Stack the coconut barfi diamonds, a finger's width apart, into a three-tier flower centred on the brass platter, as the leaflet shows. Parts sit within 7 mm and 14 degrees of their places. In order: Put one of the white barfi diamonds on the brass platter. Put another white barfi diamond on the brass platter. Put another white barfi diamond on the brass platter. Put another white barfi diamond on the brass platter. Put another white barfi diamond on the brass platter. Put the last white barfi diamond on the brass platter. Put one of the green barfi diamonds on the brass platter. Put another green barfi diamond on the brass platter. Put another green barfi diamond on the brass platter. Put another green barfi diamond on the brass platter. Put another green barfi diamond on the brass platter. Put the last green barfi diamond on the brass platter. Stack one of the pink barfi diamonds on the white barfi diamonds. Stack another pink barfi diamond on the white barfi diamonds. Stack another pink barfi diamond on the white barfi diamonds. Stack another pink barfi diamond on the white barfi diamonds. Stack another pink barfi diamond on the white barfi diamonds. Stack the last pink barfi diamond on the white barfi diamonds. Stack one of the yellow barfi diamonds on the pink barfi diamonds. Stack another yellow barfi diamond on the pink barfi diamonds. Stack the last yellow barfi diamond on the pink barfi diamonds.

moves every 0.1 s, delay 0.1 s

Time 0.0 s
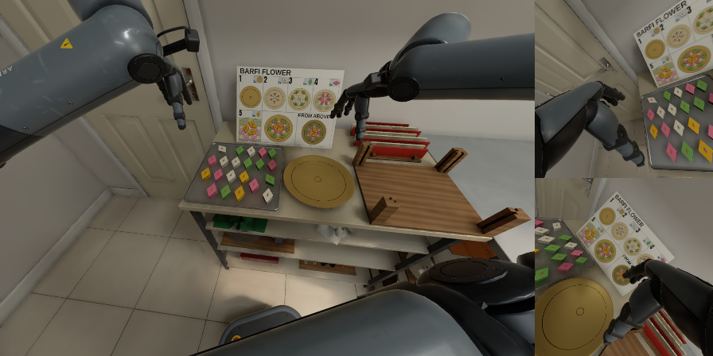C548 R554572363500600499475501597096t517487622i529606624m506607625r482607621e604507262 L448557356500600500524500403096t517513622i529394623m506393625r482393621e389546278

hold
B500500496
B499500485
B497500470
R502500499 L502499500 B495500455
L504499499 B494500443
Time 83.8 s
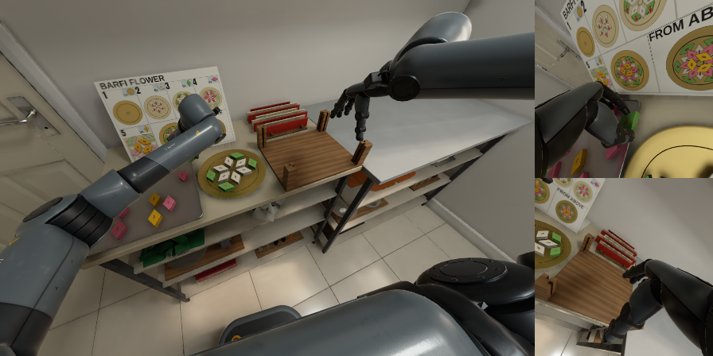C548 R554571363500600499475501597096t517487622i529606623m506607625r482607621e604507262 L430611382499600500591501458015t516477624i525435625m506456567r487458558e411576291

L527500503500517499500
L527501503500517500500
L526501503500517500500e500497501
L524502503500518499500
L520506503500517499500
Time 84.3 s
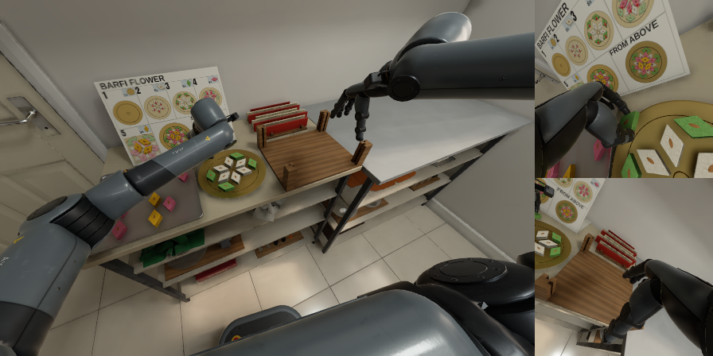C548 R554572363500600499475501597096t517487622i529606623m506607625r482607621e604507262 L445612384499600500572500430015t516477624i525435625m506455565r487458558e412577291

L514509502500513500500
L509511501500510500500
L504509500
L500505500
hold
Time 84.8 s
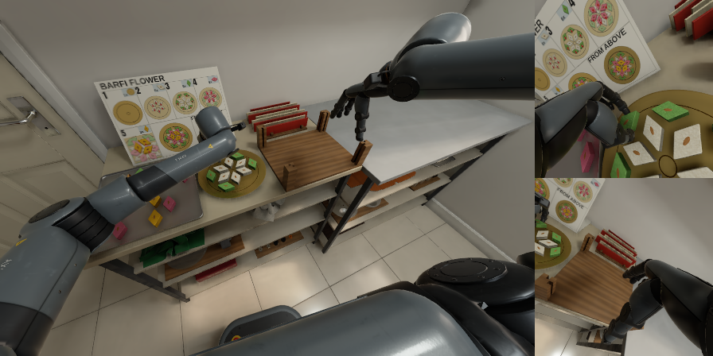C548 R554572363500600499475501597096t517487622i529606623m506607625r482607621e604507262 L451616385500600500558500418015t516477624i525435625m506455565r487458558e412578290

hold
Lt503492499
hold
L500500499
L500502500500498500500
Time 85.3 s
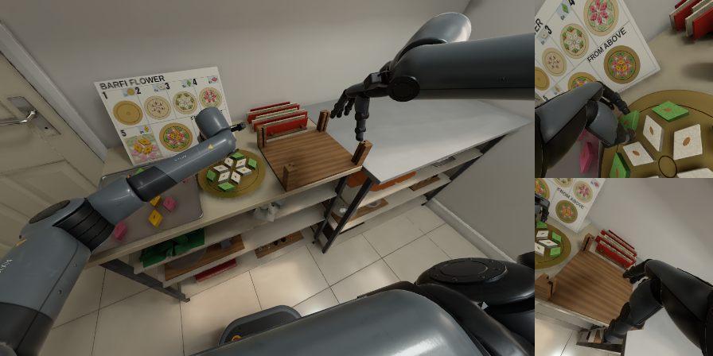C548 R554572363500600499475501597096t517487622i529606623m506607625r482607621e604507262 L451617385500600500558500418015t517477624i525435625m506455565r487458558e412578290

L500504500500496500500
L500505500
L500505500
L500505500
L500506499
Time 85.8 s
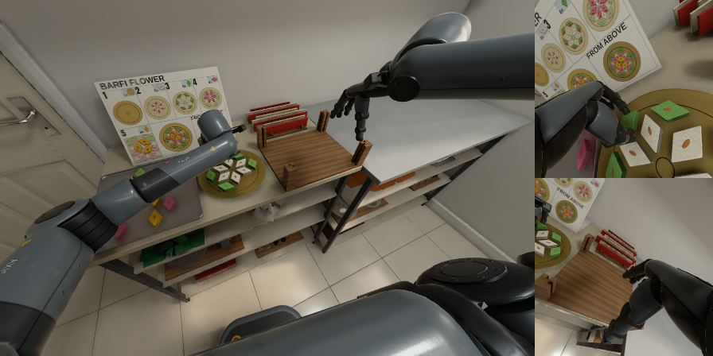C548 R554572363500600499475501597096t517487622i529606623m506607625r482607621e604507262 L451619385500600500561500421015t517477624i525435625m506455565r487458558e413579290

L500506499
L500505500
L500504500t500492499
hold
hold
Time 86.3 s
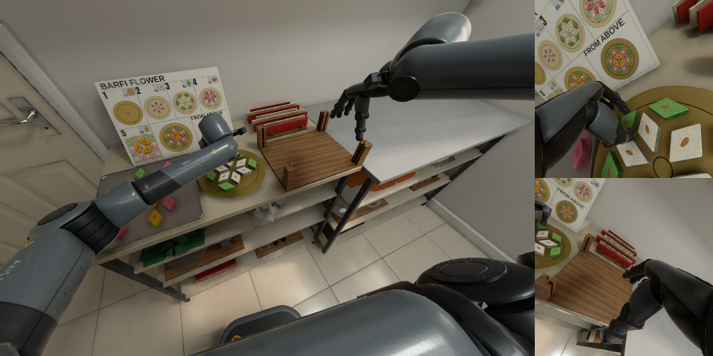C548 R554572363500600499475501597096t517487622i529606623m506607625r482607621e604507262 L451621385500600500561500420015t517477624i525435625m506455565r487458558e413581290

hold
Lt501496499i500504499
Lt500499500i500501500
L499501500t500501500i500499500
Lt500501500i500498500
L499498500t500502500i500498500
L499495500t500503500i500497500
L498487500t501507500i501493500m500501503r500501502
L495481499500502500500t500508500i501489500m500501505r500501505
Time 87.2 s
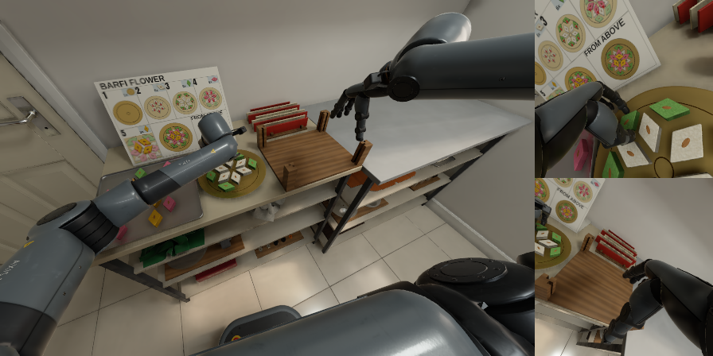C548 R554572363500600499475501597096t517487622i529606623m506607625r482607621e604507262 L451620385500600500561500420019t516479624i525431625m506455565r487458558e413580290

L483481496500509500500t500506500m500500506r500502506
L469485493500515500500m500500506r500501505e465491482
L461491491500518499500r500501504
L459496490500519499500m500500503
L460499490500519500500
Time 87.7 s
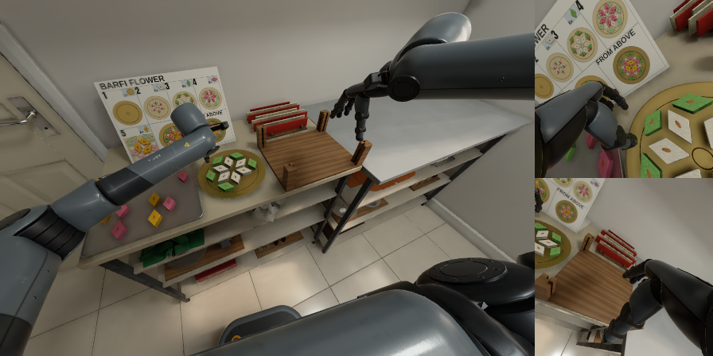C548 R554572363500600499475501597096t517487622i529606623m506607625r482607621e604507262 L439612382500600500544500410032t516487624i526421625m506456573r487460565e400576283

L461499490500519500500
L461499490499519500500
L460499490499519500500
L460500490500519499500
L459500490500519499500
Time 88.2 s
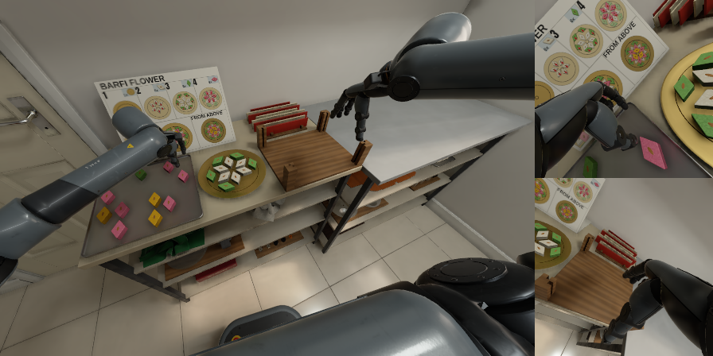C548 R554572363500600499475501597096t517487622i529606623m506607625r482607621e604507262 L417612377499600500508500400032t516487624i527421625m506456575r487460566e385574268

L460499490500519500500e487487483
L460500490500519500500
L460501491499519500500
L461502491499518500500
L465505491500515500500
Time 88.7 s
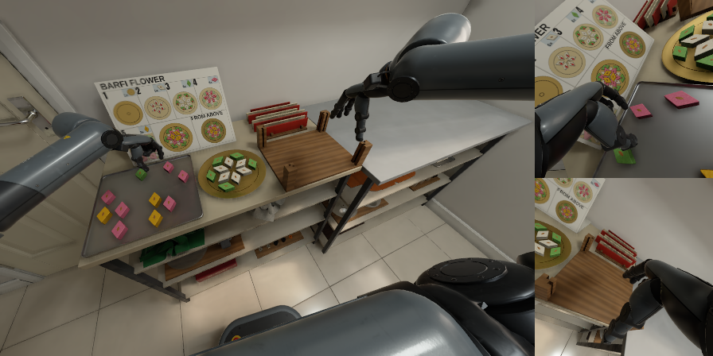C548 R554572363500600499475501597096t517487622i529606623m506607625r482607621e604507262 L394612372500600500472500404032t516487624i527421625m506456575r487460566e379568260

L471509492500511500500
L483508496
L494506499
L498503499
hold
